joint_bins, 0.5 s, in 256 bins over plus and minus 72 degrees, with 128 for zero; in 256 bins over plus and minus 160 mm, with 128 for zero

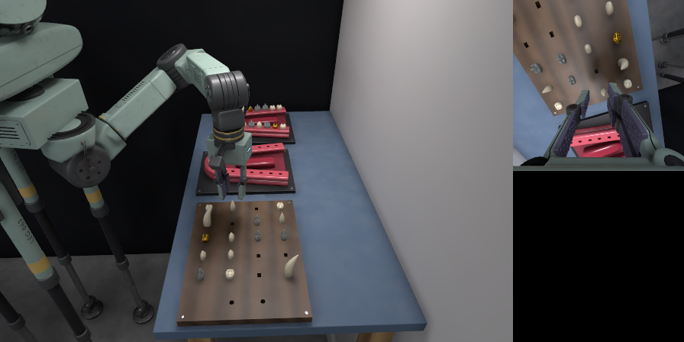R joints -59 114 70 113 60 98 39, 623 -32 83, 0 1 -100, -99 17 0, 30. Torso joints 569. Camera 770 -622 584, -12 80 -59, 99 14 -1

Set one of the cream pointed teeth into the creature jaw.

148 123 133 127 135 126 83 64 128
